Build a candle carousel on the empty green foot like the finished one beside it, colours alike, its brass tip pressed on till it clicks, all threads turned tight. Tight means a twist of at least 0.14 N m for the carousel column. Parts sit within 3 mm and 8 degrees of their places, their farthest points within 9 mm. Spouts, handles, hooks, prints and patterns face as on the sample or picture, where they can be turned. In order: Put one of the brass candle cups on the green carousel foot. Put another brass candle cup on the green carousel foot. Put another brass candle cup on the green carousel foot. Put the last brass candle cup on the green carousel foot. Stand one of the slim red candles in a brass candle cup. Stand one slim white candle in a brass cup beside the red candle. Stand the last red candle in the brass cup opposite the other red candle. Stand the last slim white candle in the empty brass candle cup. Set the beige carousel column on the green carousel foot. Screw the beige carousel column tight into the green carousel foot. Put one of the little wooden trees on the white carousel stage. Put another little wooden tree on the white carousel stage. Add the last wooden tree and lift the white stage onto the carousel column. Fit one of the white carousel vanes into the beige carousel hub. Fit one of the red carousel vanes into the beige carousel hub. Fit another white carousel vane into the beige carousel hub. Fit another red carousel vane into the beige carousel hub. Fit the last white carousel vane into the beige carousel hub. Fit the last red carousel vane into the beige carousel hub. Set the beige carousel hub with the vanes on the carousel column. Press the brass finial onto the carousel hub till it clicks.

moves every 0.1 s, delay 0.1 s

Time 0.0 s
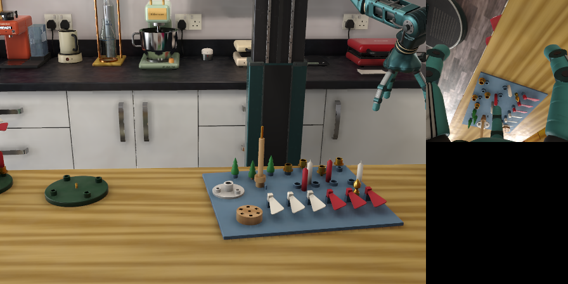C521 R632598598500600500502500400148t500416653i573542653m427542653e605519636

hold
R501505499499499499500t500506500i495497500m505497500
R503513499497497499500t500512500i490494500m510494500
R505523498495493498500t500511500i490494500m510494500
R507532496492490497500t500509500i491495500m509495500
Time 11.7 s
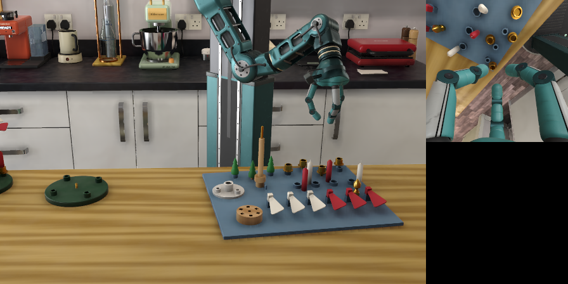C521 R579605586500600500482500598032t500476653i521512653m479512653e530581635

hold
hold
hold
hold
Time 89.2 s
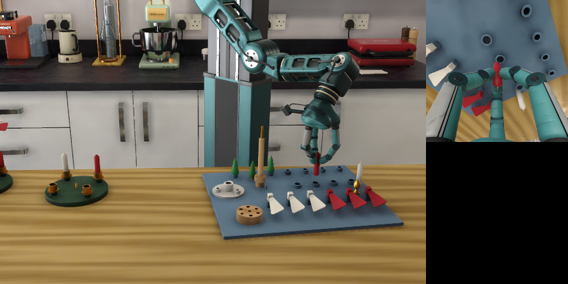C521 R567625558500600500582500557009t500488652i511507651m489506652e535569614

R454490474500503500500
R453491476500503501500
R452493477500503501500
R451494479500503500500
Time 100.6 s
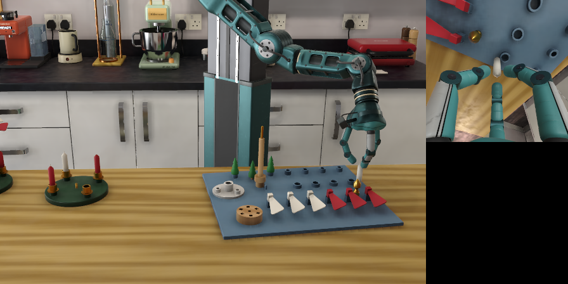C521 R600629563500600500493500600025t500479652i518510653m482510652e545563618

R500511500
hold
hold
hold
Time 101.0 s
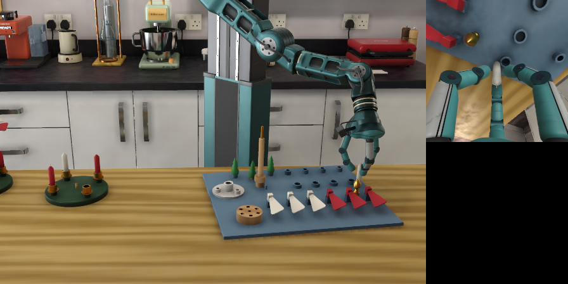C521 R600634563500600500493500600025t500479652i518510653m482510652e546561617

hold
R500501500t500503500i497498500m502499500
Rt500505500i495497500m504498500
Rt500505500
R500500500t500505500i495497500m504497500
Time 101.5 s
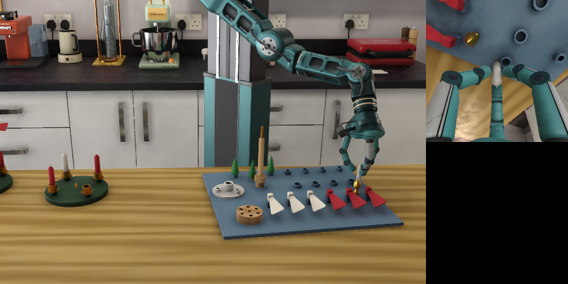C521 R600634563500600500493500600021t500482653i516509653m483510652e546561617

Rt500504500m504497500
Rt500504499i495497498m505497498
Rt500507496i490494494m509495495
R499499500t500509495i487493492m511494493
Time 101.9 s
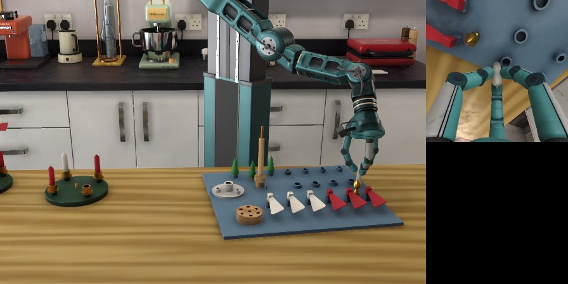C521 R600634563500600500493500600012t500486653i512507653m487507653e546561617

R497492498500501500500t500508496i489494494m509495495
R492486496500502500500t500508496i488493493m510494494
R480483492500504500500t500509496
R466484487500505500500
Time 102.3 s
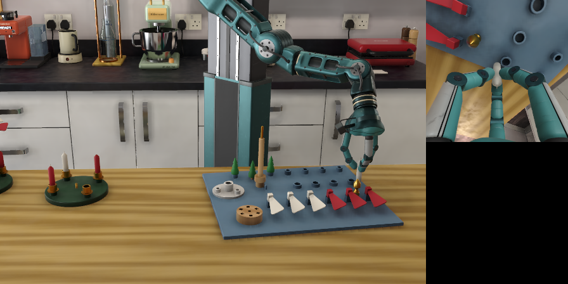C521 R599631562500600500494500600009t500487652i511506652m489507651e544563618

R456486483500506500500t500510495i487492492m511494493
R451488482500507500500t500511494i485491491m513492492
R449490483500508500500t500513493i483490489m515491491
R449492484501508500500
